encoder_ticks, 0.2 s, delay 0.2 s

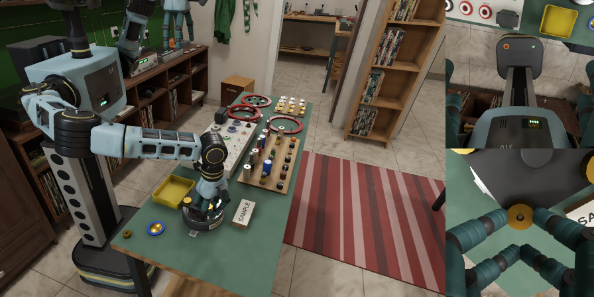R joints 98 39 -111 66 -78 78 156, 585 -292 103, 0 0 -100, 67 74 0, 18, tips 18 -16 130, 19 18 131, -19 5 127, -19 -5 127. L joints 154 -6 -128 47 -18 111 -46, 412 0 510, 0 0 -100, 0 -100 0, 112, tips 19 66 131, 19 -66 131, -19 -66 131, -19 66 131. Torso joints 675. Base. Camera 702 -811 680, -14 82 -56, 98 19 3
3159,2492,784,2793,1166,2934,3829,18,18,-16,130,19,18,131,-19,5,127,-19,-5,127,3799,1978,595,2582,1841,3311,1523,112,19,66,131,19,-66,131,-19,-66,131,-19,66,131,675,0,0,2048

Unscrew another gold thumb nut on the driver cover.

3139,2472,821,2783,1142,2946,3278,3,18,-2,125,19,-5,121,-19,-6,121,-19,5,122,3800,1979,595,2583,1841,3310,1523,112,19,66,131,19,-66,131,-19,-66,131,-19,66,131,675,0,0,2048
